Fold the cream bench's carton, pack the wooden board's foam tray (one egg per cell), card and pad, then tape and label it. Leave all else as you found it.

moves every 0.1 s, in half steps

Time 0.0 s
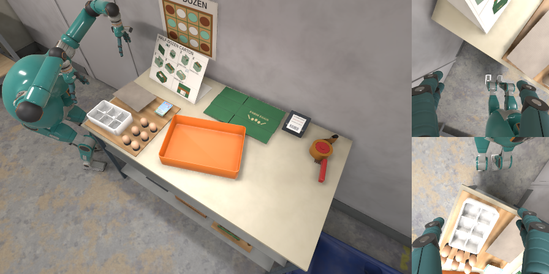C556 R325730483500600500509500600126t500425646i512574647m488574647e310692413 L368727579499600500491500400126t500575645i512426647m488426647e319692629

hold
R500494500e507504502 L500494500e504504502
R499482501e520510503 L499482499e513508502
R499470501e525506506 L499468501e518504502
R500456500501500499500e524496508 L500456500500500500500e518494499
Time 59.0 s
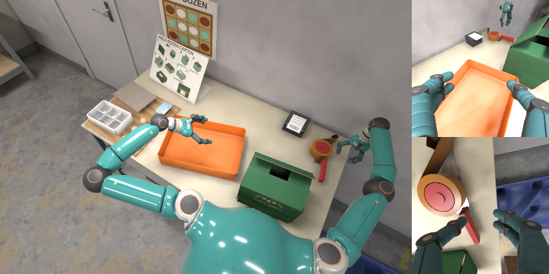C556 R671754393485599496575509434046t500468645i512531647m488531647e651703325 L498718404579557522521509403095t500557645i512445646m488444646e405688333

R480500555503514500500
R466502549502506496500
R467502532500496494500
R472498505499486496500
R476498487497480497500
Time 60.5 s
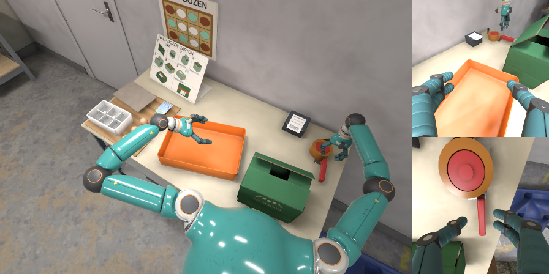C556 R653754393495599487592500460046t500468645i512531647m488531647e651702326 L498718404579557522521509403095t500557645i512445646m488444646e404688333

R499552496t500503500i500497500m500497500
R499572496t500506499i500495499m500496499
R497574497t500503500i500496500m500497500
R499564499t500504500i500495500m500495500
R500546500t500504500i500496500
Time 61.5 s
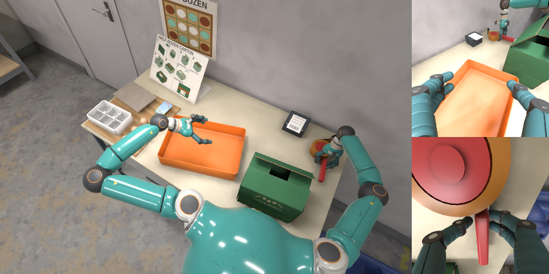C556 R653775392495599487592500460025t500479644i512521646m488521646e651712325 L498718404579557522521509403095t500557645i512445646m488444646e404688333

Rt500522491i500481494m500482494
Rt500523489i500480492m500481493
R500498500500500503500t500523489i500480492m500481493
R501492501504502516500i500480492
R501486504508506526500
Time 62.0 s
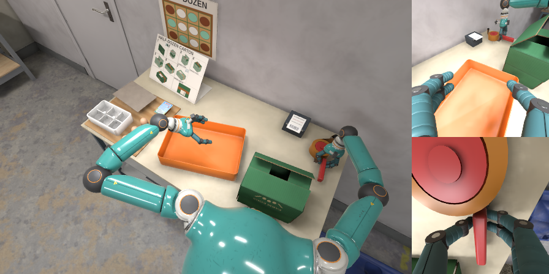C556 R653774392490599488591505460016t500483643i512517645m488516644e652713324 L498718404579557522521509403095t500557645i512445646m488444646e404688333

R503482506511510531500
R501482507509512533500t500524488m500483494
R501482507509514533500
R497482508511514531500
R497484508512516530500
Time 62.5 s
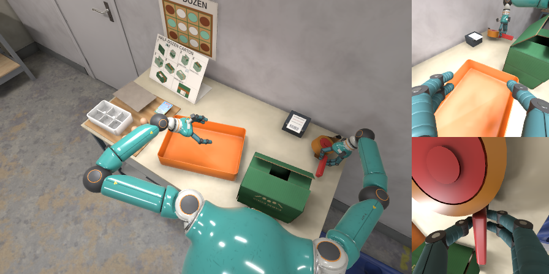C556 R652769394458591502579537451016t500483643i512516645m488516645e653715323 L498718404579557522521509403095t500557645i512445646m488444646e404688333

R497486508513518529500
R497486508513518529500
R497486508513518529500e515512478
R496488510515520527500e519514471
R496490510515522524500
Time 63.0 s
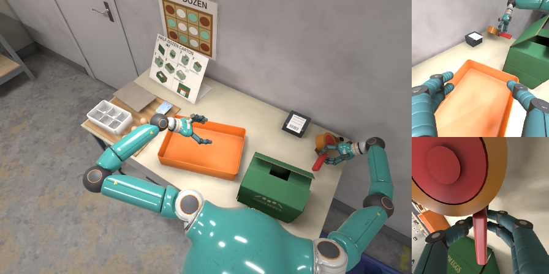C556 R650766398438575522556562446016t500483643i512517645m488516645e657719317 L498718404579557522521509403095t500557645i512445646m488444646e405688333

R496490510516522523500
R493490510518520524500
R493490510518520524500
R493490510518522524500
R493490510519522520500
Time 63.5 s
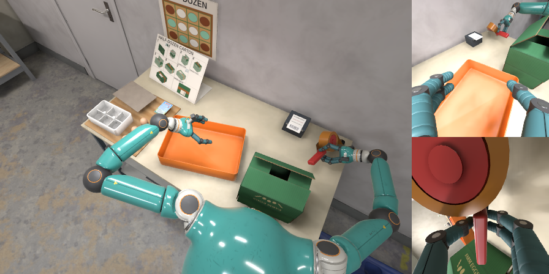C556 R648763401431555546530580449016t500484643i512517645m488516645e662727305 L498718404579557522521509403095t500557645i512445646m488444646e404688333

R493490510521522519500
R493490510522524518500
R490490510522524518500
R490488510521524516500e505528456
R491490508519522515500e502526462
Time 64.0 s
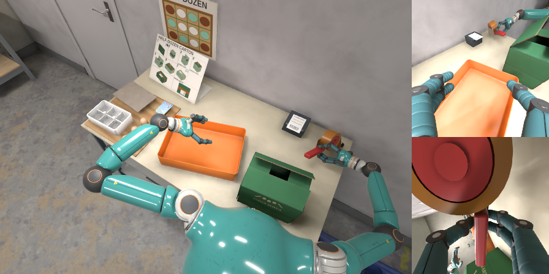C556 R646760405437533570505592461016t500484643i512518646m488517645e664735292 L498717404579557522521509403095t500557645i512445646m488444646e404688333

R494494506512512510500i500479491m500481492e501518477
R499498501506504503500
hold
hold
hold
hold
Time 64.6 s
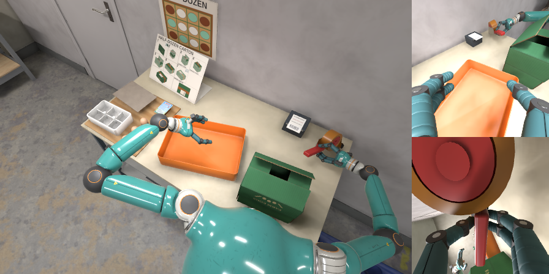C556 R646760405438528574501594465016t500484643i512518646m488517645e665737289 L498718404579557522521509403095t500557645i512445646m488444646e405688333

R499500499
hold
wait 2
R500476500 L523486501
R500452503503500497500 L548468504
R504448504506498489500 L571456505
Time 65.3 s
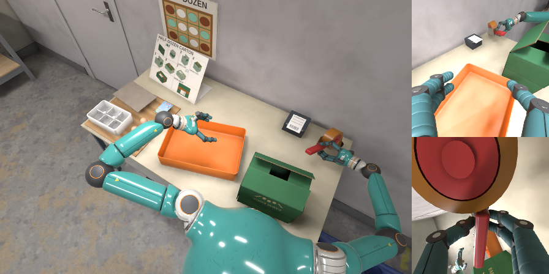C556 R646754406439529574503594466016t500485643i512519646m488517645e665735289 L505713404579557522521509403095t500557645i512445646m488444646e406687337

R506460503509498478500t500521490i500476490 L583452506
R507470502515498466500 L590454505
R508474500519496457500 L593462505
R511476500521496452500 L597474507
R514478500521496452500 L602482508500500497500
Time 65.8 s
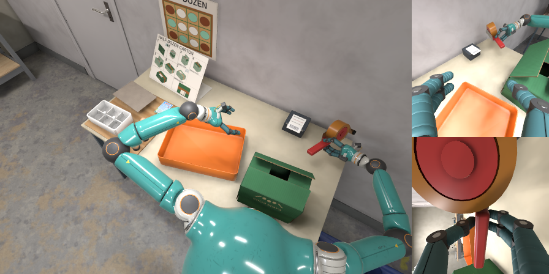C556 R648747406448538577537591480016t500485643i512519647m488517645e668728287 L531703406578558522521509403095t500557645i512445646m488444646e417682358

R517480500521496455500 L604490508e569478575
R518480499521496455500 L605496505
R518484499520496454500 L605498505
R517486500520496454500 L602502505
R517488500520496454500 L600500507
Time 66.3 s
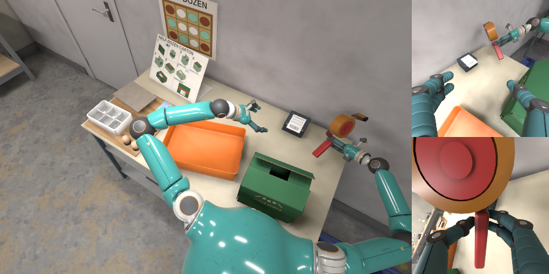C556 R654743407463543582572569497016t500485643i512518647m488517645e670723284 L559703408579558522521509403095t500557645i512445646m488444646e439677377

R516488499521494455500 L595500507e587482542
R516488499521494455500 L582500505e578482530
R516488499518494455500 L564498503
R516488499518494455500e504482490 L534500504
R516486502518494455500
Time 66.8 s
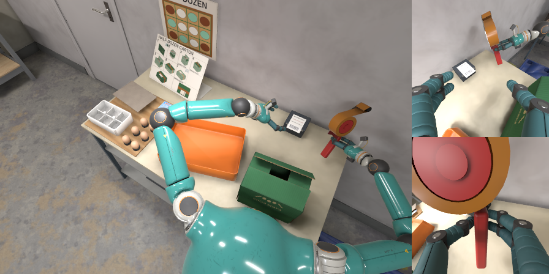C556 R658741407474541587593536510016t500484643i512518646m488517645e671719281 L577703410579557522521509403095t500557645i512445646m488444646e457673385

R514488500518492455500
R516488499518492455500 L499498499
R518490499518494455500
R517488500518494455500
R517488500517492457500 L499500499
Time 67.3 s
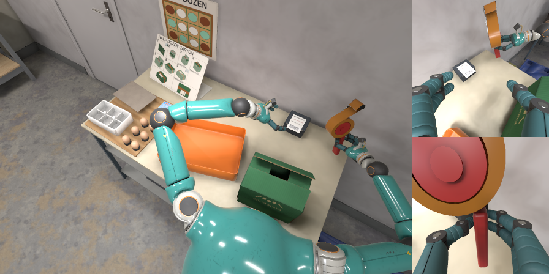C556 R664738407486535593597487520016t500484644i512517646m488517645e671718278 L576703410579557523522509403095t500557645i512445646m488444646e457673385

R517488500517492457500
R518490499517494457500
R518490499517494457500
R517488500517494457500
R517488500517494457500
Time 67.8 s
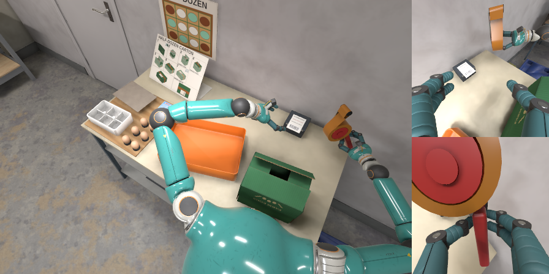C556 R669735407493525597581444520016t500483644i512516646m488517645e671718276 L576703410579557523522509403095t500557645i512445646m488444646e457673385

R518490499515494458500t500523488i500480490
R520490500514496456500
R520490500514496456500
R520490500514494456500e499510499
R520486500515496455500t500524488i500482492e494542500
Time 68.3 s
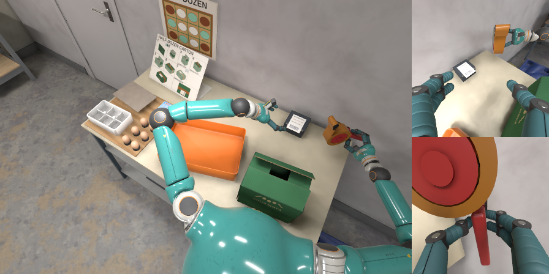C556 R674732408496514599549414515016t500483644i512515645m488516645e671719275 L576702410579557523522509403095t500557645i512445646m488444646e457673385

R521488499514496454500e489570500
R524490499514496454500e483578502
R524488499515496455500
R521488499514498454500
R521490499514498454500
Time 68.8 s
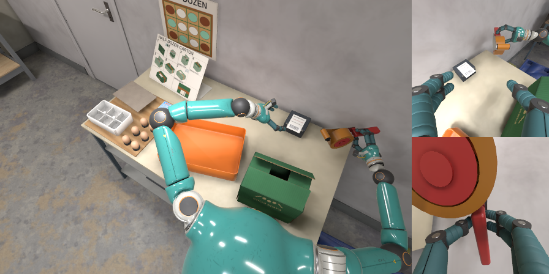C556 R680729408495503600505400503016t500483644i512515645m488516645e666739277 L576703410579557523522509403095t500557645i512445646m488444646e457673385

R523488501512498455500
R523490501511498454500
R521486502513498452500
R520490500511498454500
R520490500511498454500
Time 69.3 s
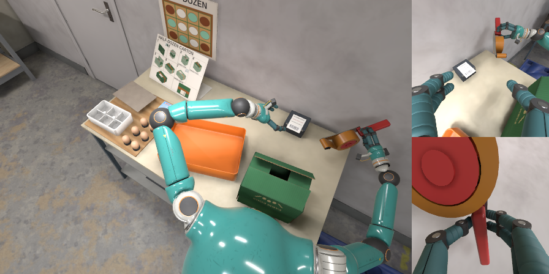C556 R685727408491494599462408491016t500483644i512515645m488516645e659751284 L576703410579557523522509403095t500557645i512445646m488444646e457673385

R518488502510498458500
R510494502506500475500
R503496500
hold
hold
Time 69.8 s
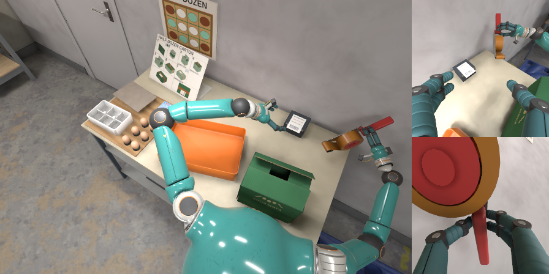C556 R687726408489492599447416487016t500483644i512515645m488516645e657753288 L576703410579557523522509403095t500557645i512445646m488444646e457673385

hold
hold
R500498500500500500500 B499501499
B497504495
B494508488
B490513482
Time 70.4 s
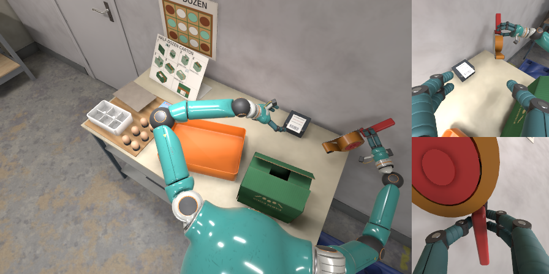C556 R688726405491492599447416488016t500483644i512515645m488516645e655753285 L577703408579557521520509402095t500557645i512445646m488444646e456673386

B487518477
B485521471
B483524466
B481528462
B478531458
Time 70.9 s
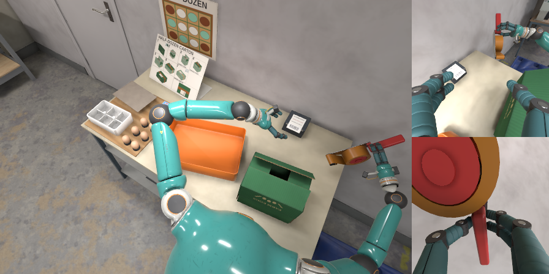C556 R687726383503492600446416494016t500483644i512515645m488516645e641753267 L578703399581557512508509401095t500557645i512445646m488444646e455673390

B477534455
B476536452
R499498501 B475537450
B474538449
B474538448
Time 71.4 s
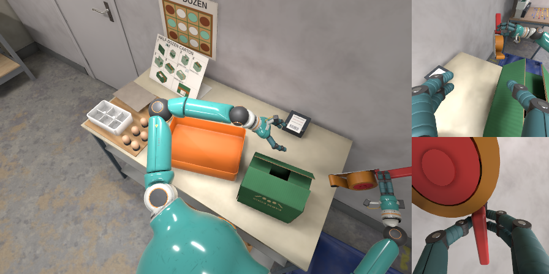C556 R680726347521492597446416505016t500483644i512515645m488516645e614753242 L576703383582557497490509401095t500557645i512445646m488444646e454673398

B474538448
B474538449
B475537451
B476535453
Rt500525487i500483492m500482493 B478532456
